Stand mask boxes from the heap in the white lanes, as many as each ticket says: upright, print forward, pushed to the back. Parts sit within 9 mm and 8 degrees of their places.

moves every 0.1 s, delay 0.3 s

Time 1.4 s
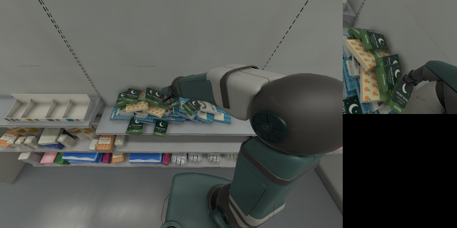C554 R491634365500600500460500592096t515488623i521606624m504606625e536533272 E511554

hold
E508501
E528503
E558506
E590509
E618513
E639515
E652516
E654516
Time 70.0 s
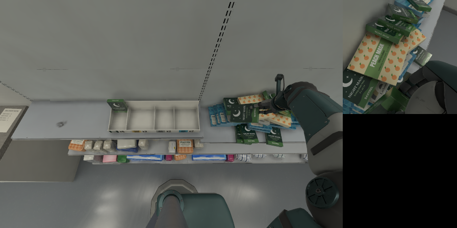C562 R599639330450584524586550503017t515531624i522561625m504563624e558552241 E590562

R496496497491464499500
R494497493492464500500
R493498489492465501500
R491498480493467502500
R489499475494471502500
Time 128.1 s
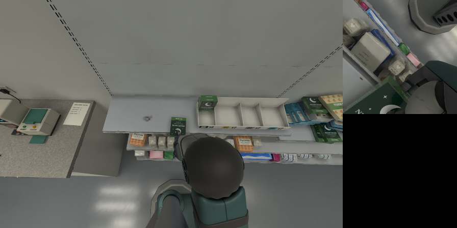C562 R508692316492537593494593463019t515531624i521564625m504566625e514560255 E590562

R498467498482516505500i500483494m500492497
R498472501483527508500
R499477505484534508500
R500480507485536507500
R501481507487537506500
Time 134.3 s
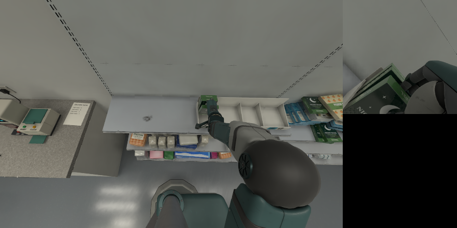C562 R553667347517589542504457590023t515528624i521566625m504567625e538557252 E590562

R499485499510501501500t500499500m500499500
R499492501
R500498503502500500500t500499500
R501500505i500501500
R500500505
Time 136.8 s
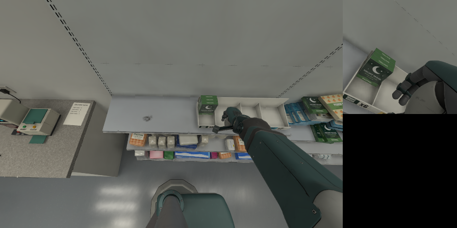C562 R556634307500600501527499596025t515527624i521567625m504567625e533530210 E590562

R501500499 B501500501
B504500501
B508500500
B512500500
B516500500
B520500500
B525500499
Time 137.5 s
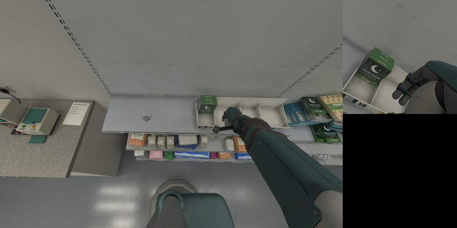C562 R557634307501600501527499596025t515527624i521567625m504567625e533530210 E590562

B529500499
R501500500 B532500500
B536500500
B540500500
B543500499
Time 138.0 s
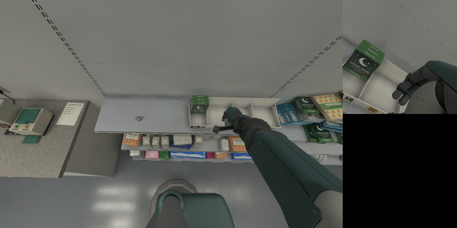C562 R557634307500600501527499596025t515527624i521567625m504567625e531530210 E590562

B546500499
B549500500
B553500500
B556500500
B559500499
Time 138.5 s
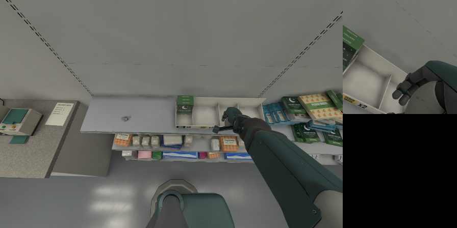C562 R557634307500600501527499596025t515527624i521567625m504567625e533530210 E590562

B561500499
B563500499
B565500500
B567500500
B570500500
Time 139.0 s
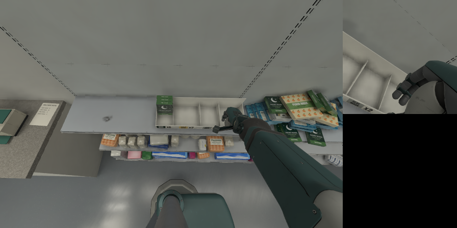C562 R557634307500600501527499596025t515527624i521567625m504567625e533530210 E590562

B572500499
B572500499
B573500499
B574500500
B576500500
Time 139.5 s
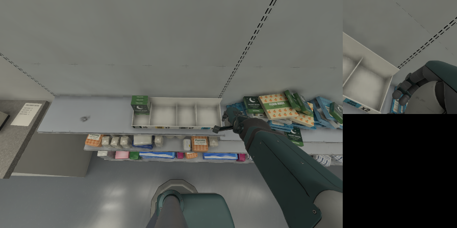C562 R557634307500600501527499596025t515527624i521567625m504567625e529530210 E590562

B576500500
B576500499
B576500499
B575500499
B575500500
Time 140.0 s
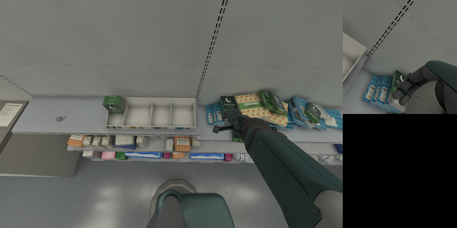C562 R557634307500600501527499596025t515527624i521567625m504567625e533530210 E590562

B574500500
B573500499
B573500499
B571500499
B569500500
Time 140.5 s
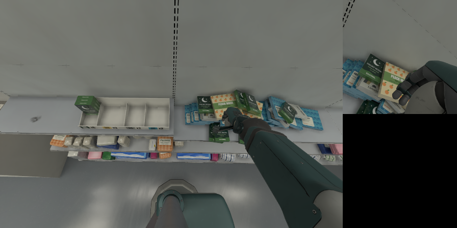C562 R557634307500600501527499596025t515527624i521567625m504567625e533530210 E590562

B567500500
B565500500
B563500499
B561500499
B558500499
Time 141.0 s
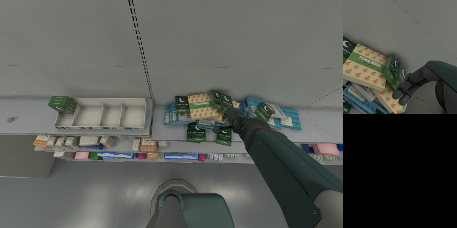C562 R556634307500600501527499596025t515527624i521567625m504567625e529530210 E590562

B555500500
B552500500
B550500500
B546500500
B543500500
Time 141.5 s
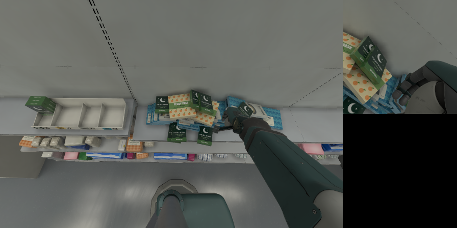C562 R556634307500600501527499596025t515527624i521567625m504567625e530530210 E590562

B539500499
B536500499
B532500500
B528500500
B524500500
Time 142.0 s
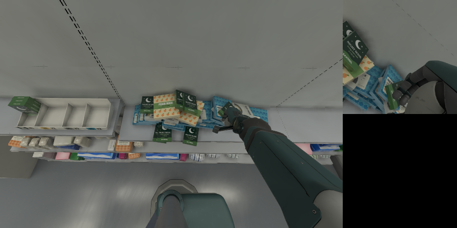C562 R556634307500600501527499596025t515527624i521567625m504567625e531530210 E590562

B519500500
B515500500
B512500500
B508500500
hold
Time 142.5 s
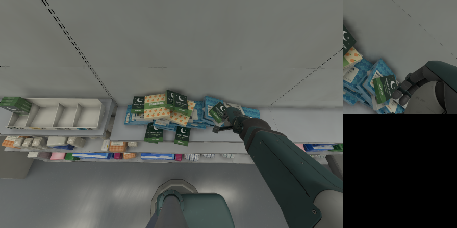C562 R556634307500600501527499596025t515527624i521567625m504567625e532530210 E590562

hold
hold
R485499497503497499500
R471498495505493499500
R459496493507491498500
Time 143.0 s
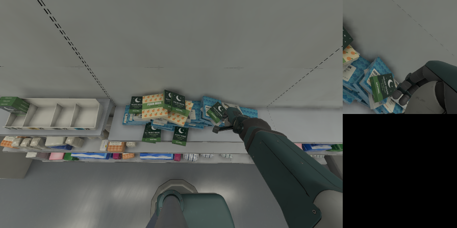C562 R557634307500600501527499596025t515527624i521567625m504567625e533530210 E590562

R451496492509489499500
R449496492509489499500
R452497493509489500500
R459497494507490500500
R466498495506492500500
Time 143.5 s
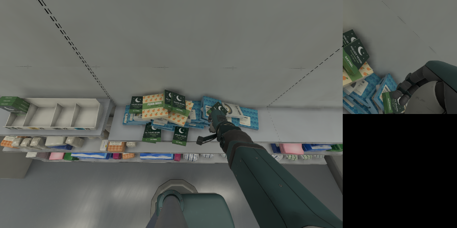C562 R536632304502599515510485598025t515527624i521567625m504567625e528528201 E590562

R478499497504495501500
hold
hold
hold
hold
